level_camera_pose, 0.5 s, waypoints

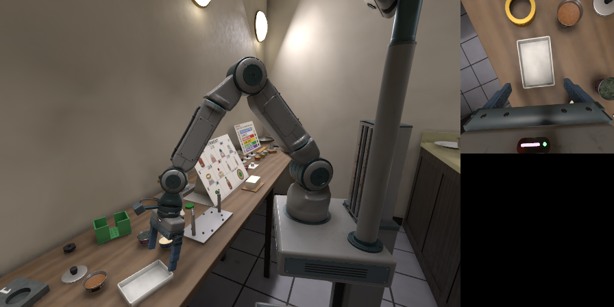R -202 446 518, -19 96 -21, -70 1 71, 110. Base. Camera 516, 0 27 96, 100 1 0
R450612379481596479430501571110 B500500500

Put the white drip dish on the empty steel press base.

R450612379482596480427500568110
